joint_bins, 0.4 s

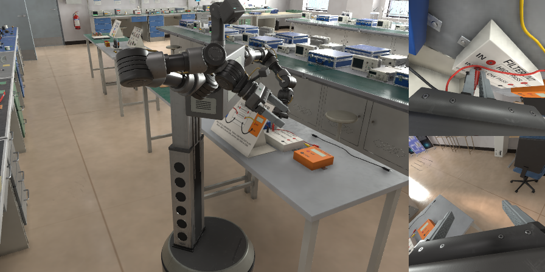R joints 42 115 -19 144 -47 -6 -40, 411 -450 458, 82 8 -57, 6 -100 -6, 110. L joints 65 80 -103 113 -48 20 12, 277 376 67, -17 -61 -78, 96 -27 0, 11. Torso joints 815. Base. Camera 526 -1457 838, -32 85 -42, 94 35 -1

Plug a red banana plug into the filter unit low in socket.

136 129 120 128 129 129 125 255 135 136 135 141 118 128 136 0 129 128 128 128
